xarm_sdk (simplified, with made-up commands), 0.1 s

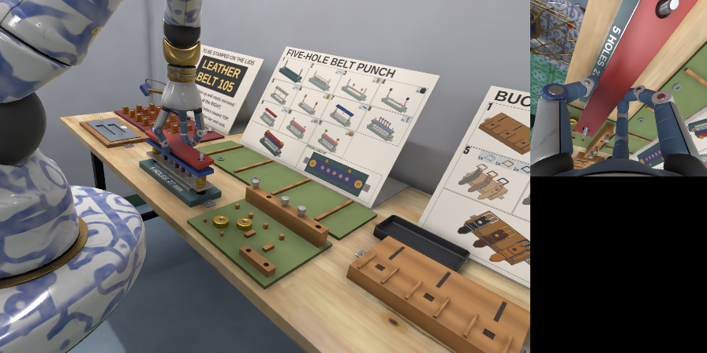R 414 187 93, 0 1 -100, 100 0 0, 26, tips 0 -38 146, 6 11 140, -6 11 140. Base. Camera 29 -448 386, 66 61 -44, 72 -69 10
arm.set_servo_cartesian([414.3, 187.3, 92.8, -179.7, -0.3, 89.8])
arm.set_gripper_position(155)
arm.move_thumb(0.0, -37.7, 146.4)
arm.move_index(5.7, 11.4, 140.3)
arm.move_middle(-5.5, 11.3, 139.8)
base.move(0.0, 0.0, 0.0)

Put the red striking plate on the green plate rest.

arm.set_servo_cartesian([414.4, 187.4, 111.5, -179.7, -0.4, 89.8])
arm.set_gripper_position(65)
arm.move_thumb(0.0, -2.3, 130.8)
arm.move_index(-13.1, -7.9, 122.8)
arm.move_middle(12.1, -7.1, 124.1)
base.move(0.2, -0.1, 0.0)
